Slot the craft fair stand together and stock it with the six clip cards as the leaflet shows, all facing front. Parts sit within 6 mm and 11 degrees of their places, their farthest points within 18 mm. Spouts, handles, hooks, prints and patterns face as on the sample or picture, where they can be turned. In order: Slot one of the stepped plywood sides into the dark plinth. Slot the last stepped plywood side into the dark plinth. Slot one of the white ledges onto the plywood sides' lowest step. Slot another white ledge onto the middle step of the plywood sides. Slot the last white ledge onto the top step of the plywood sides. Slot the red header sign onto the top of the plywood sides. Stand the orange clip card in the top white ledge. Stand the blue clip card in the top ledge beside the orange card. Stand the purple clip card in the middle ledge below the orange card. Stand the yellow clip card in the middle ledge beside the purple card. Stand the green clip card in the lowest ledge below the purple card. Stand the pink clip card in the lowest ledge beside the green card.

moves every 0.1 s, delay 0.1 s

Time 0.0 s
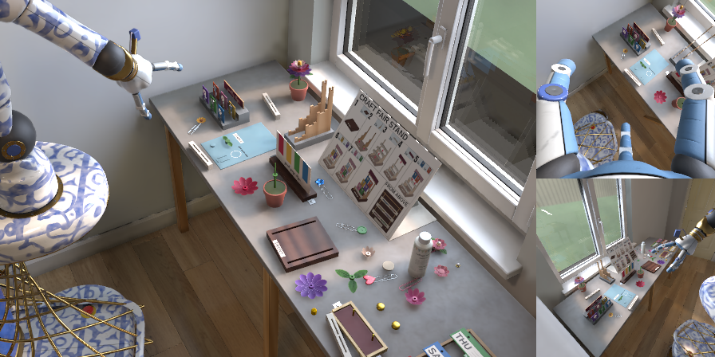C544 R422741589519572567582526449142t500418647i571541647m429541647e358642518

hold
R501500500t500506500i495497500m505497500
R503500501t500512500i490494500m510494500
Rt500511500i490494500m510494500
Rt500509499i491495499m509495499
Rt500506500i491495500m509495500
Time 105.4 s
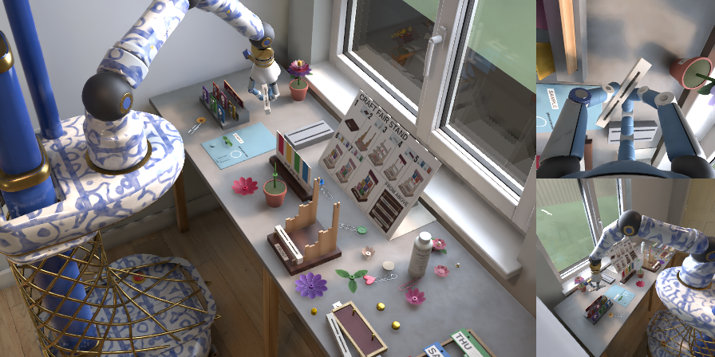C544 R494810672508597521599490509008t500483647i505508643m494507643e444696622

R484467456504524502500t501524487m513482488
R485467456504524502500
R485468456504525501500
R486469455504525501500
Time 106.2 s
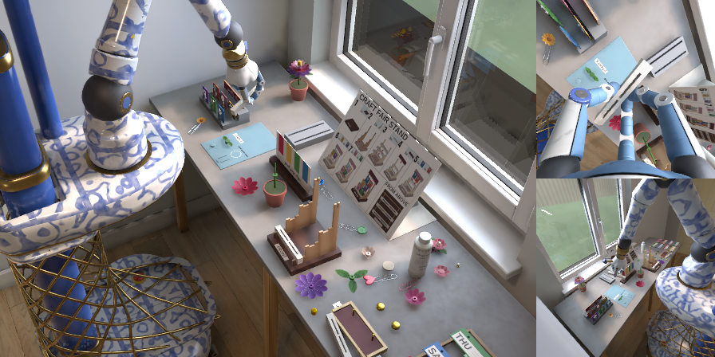C544 R482783633522594524579497439008t500482647i503508643m493506644e431658596

R497483450502526503500
R500487450502526503500t501525486m513482487
R503490449502527503500
R506493448501527504500
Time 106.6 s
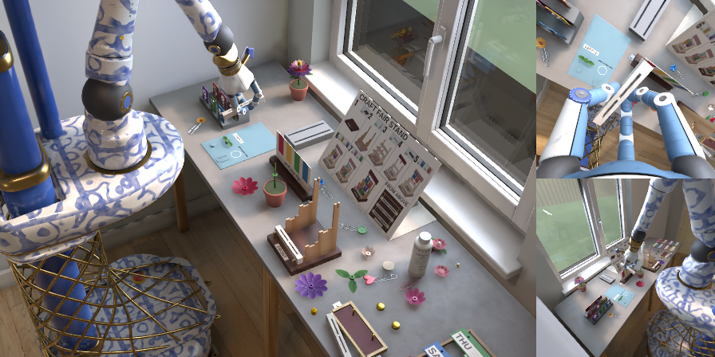C544 R481776611526594520550504414008t500482647i503508642m492506644e424650584

R508496449501527504500
R511500449501527504500
R514502448500527504500
R515505450500527504500t501525486m521488485
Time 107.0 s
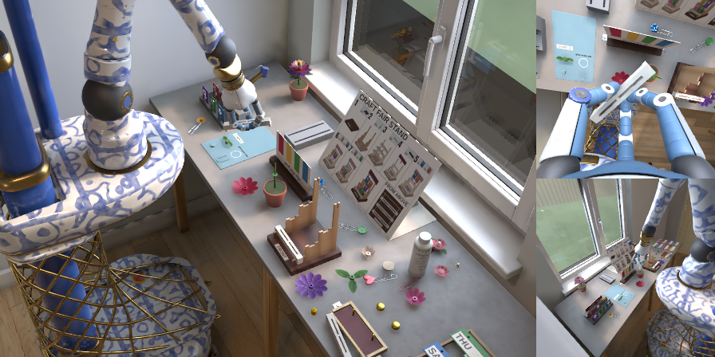C544 R485775589527596512513509401009t500482647i501508642m491505644e423647578

R517508451500527504500t501525486i487485488e520510513
R519511452500526504500t501525486
R521512454499526504500t501524486m521487484
R523515455499526504500t501524486
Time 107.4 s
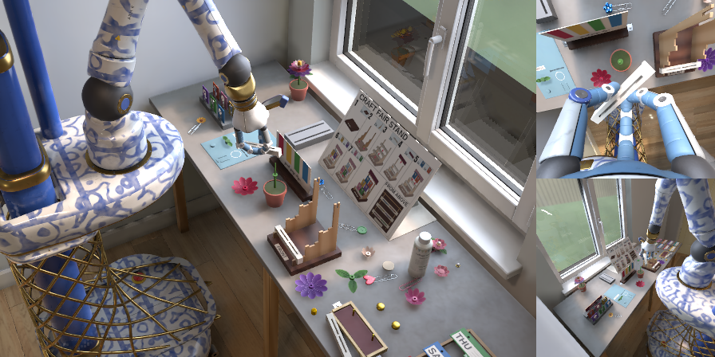C544 R492779568523597503473509404009t500483647i501509642m491506644e431651581

R525518456499526504500t501524486
R527521457499526504500t501524486
R528523459499526504500t501524486
R529525461499526504500t501524486
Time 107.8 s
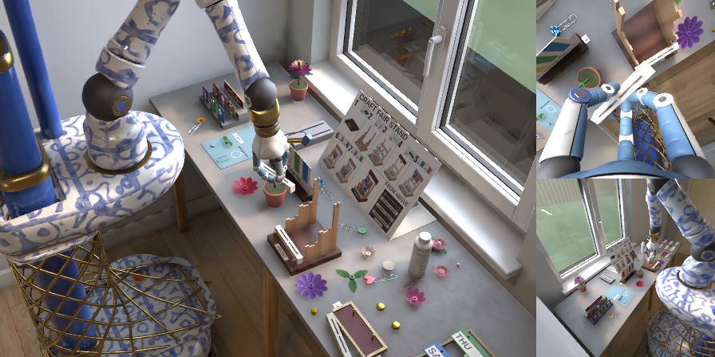C544 R503787548516599494438505422009t500483647i501509642m491506644e450663587

R529526462499525503500t501524486
R527528466498522503500t501524486
R523529472499519502500t501524486
R513526484499511501500t501524486
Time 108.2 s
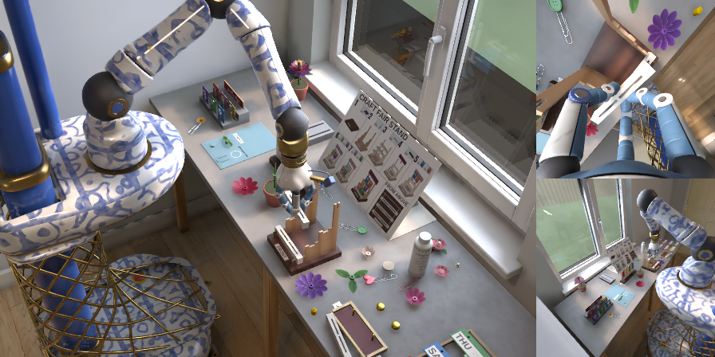C544 R515799533506599489415500448009t500483647i501509642m491506644e469683587

R505521494t501524486
R501512500t501524486
R500503500500500499500t501524486
Rt501524486
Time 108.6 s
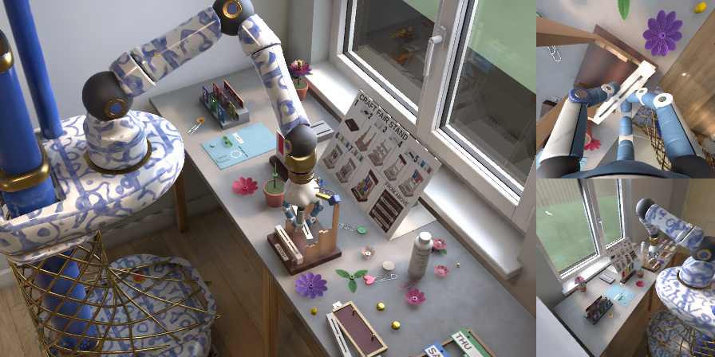C544 R517807530505599488411499454009t500483647i501509642m491506644e475692585

Rt501524486
Rt501524486
Rt501524486
Rt501524486
Rt501524486
Rt501524486
Rt501524486
Rt501524486
R500500500t501524486
Rt501524486
Rt501524486
Rt501524486
Rt501524486
Rt501524486
Rt501523487i488485488m519487485
R500501500501497499500t501521488i490486490m517489487
